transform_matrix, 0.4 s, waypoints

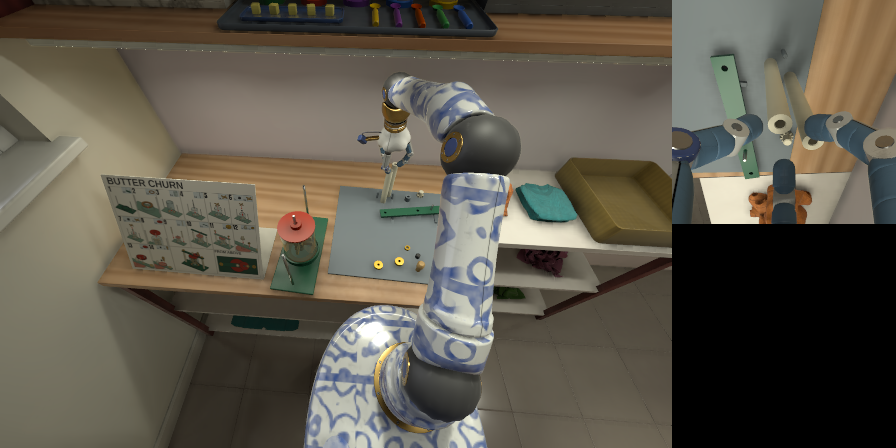R 651 24 191, 13 -12 -99, 89 -42 16, 35, tips 0 -26 147, 22 13 147, -22 13 146. Base. Camera 13 156 737, 58 4 -81, 7 -100 0
matrix: 0.431 0.894 0.125 0.651 0.901 -0.418 -0.117 0.024 -0.052 0.163 -0.985 0.191; gripper: 0.035; thumb: 0.000 -0.026 0.147; index: 0.022 0.013 0.147; middle: -0.022 0.013 0.146
base: 0.000 0.000 0.000

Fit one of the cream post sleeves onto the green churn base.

matrix: 0.431 0.893 0.129 0.651 0.901 -0.417 -0.120 0.025 -0.053 0.168 -0.984 0.157; gripper: 0.036; index: 0.023 0.013 0.147; middle: -0.022 0.013 0.147
